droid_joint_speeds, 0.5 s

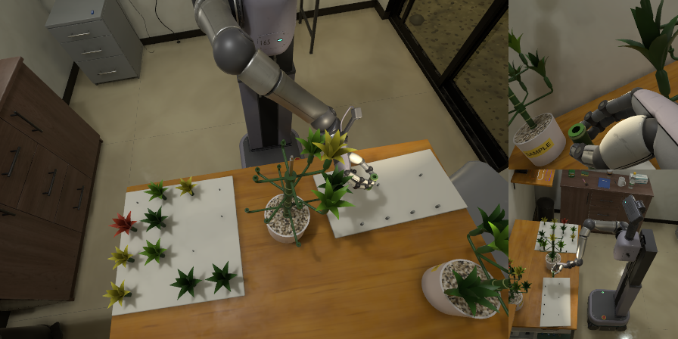R joints 106 -5 45 92 14 63 33, 580 172 203, 56 77 -32, 81 -59 -1, 12, tips 13 25 104, 20 49 106, 6 50 106, -8 36 47. Torso joints 841. Base. Camera 826 -106 807, -48 -1 -88, 13 99 -9

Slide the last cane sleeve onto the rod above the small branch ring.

[0.58, 0.23, 0.37, 0.66, 0.61, 0.37, -0.20, 1.00, 0.000, 0.000, 0.000, 0.000, 0.000, 0.000, 0.000, 0.000, 0.000, 0.000, 0.000, 0.000, 0.000, 0.000, 0.000, 0.000]
